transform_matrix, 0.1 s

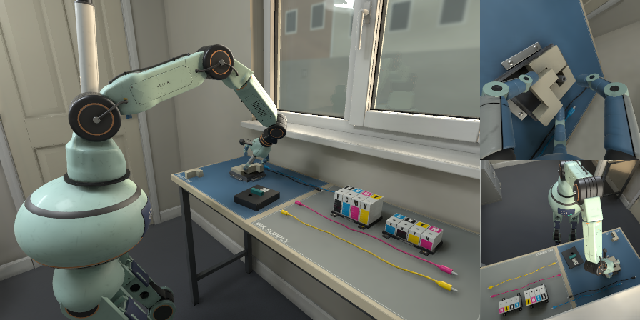R 509 315 70, -24 64 -73, 66 66 36, 72, tips 0 -47 146, 32 18 146, -41 24 147. Base. Camera 154 -797 458, 25 92 -31, 96 -28 -3
matrix: -0.712 0.659 -0.244 0.509 0.392 0.660 0.641 0.315 0.583 0.361 -0.728 0.070; gripper: 0.072; thumb: 0.000 -0.047 0.146; index: 0.032 0.018 0.146; middle: -0.041 0.024 0.147
base: 0.000 0.000 0.000

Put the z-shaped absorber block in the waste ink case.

matrix: -0.712 0.659 -0.243 0.509 0.392 0.660 0.641 0.315 0.583 0.361 -0.728 0.064; gripper: 0.056; thumb: 0.000 -0.040 0.146; index: 0.033 0.019 0.145; middle: -0.036 0.016 0.146
